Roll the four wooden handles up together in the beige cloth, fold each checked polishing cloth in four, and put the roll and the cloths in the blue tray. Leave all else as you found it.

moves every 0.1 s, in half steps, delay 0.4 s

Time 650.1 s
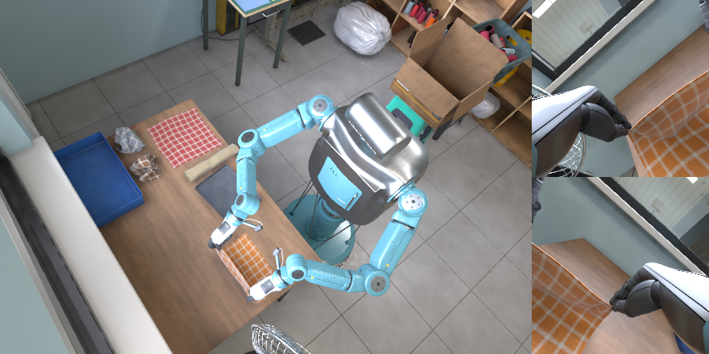C560 R501845365490598482422480440000t512543624i521546624m504550625e527812463 L534845322479598495578520560000t510459624i521458623m509448628e636813330

R530516523493500512500 L528516522491500511500
R530516523493500512500 L527518524491500511500
R528518522491502511500e508520529 L528520522491500511500
R528520522491500511500 L528520522493500512500
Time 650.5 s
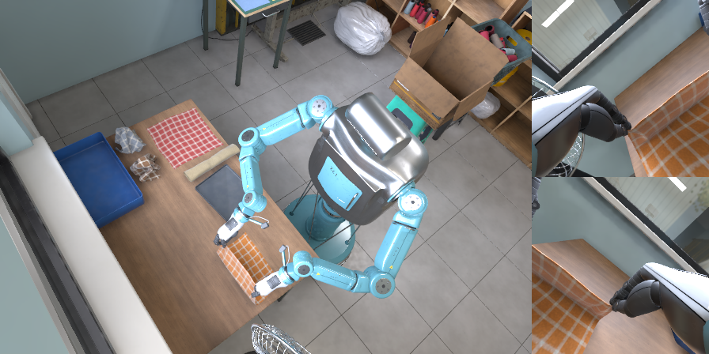C560 R506848369484596477423473443000t512543624i521546624m504550625e528817469 L539848326473596491577527557000t510459624i521458623m509448628e643817330

R527522521494500510500 L527520521493500512500
R525524520494500510500 L525522520494500510500
R522524518492500509500 L522524518492500509500
R518522516492500509500 L521522515492500509500
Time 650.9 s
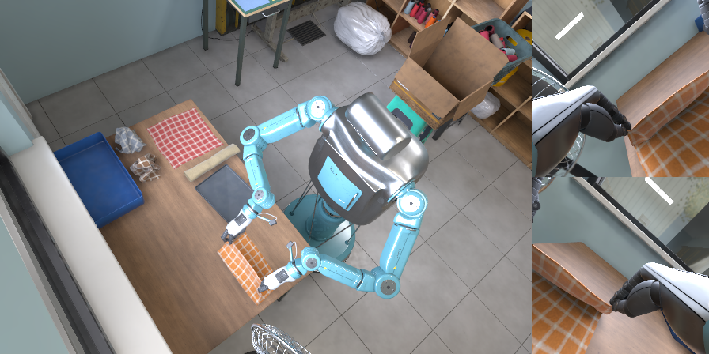C560 R512851374475592471425463445000t512543624i521546624m504550625e530821475 L544852331465592485575537555000t510459624i521458623m509448628e652823332

R518522513494500510500 L519522514492500509500
R516522512495500509500 L516522512495500509500e520514510
R514520511493500507500 L513522513496500507500e518510509
R513520510493500507500 L513520510496500507500
